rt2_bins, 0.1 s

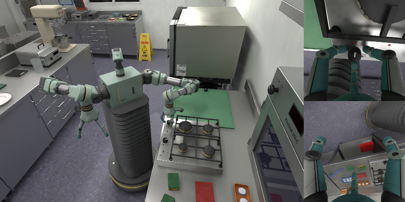R 416 -347 352, 0 0 -100, 0 100 0, 142, tips 0 -82 147, 71 41 147, -71 41 147. L 374 188 90, 0 0 -100, 98 -18 0, 47, tips 0 32 146, 27 -15 146, -27 -16 146. Base. Camera 1221 -453 1080, -69 41 -60, 54 84 -5

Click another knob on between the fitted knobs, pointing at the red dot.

0 128 128 128 128 128 128 0 128 128 128 128 128 128 128 128 128 128 128 128 128 128 128 163 128 128 128 128 128 128 128 128 128 128 128 128
